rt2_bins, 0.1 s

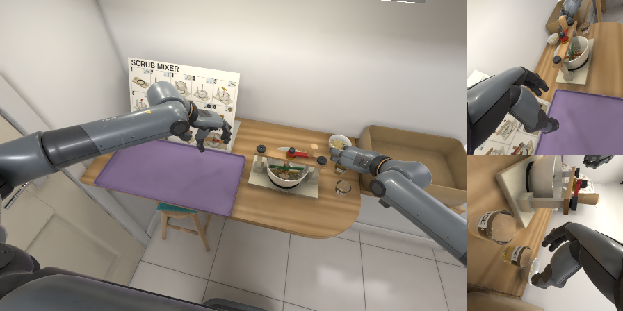R 651 -270 93, 74 -15 -66, 21 98 1, 62, tips 16 8 124, 27 86 125, 6 86 125, -13 40 66. L 561 166 170, -2 0 -100, -68 73 1, 62, tips 16 -7 123, 27 -86 125, 6 -86 125, -13 -40 66. Base. Head 11 53. Camera 123 15 710, 59 12 -80, 20 -98 0

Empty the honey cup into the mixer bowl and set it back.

0 128 128 125 128 128 128 90 128 128 128 128 128 128 128 128 128 128 128 128 128 128 128 128 128 128 89 128 128 128 128 128 128 128 128 128 128 128 128 128 128 128 128 128
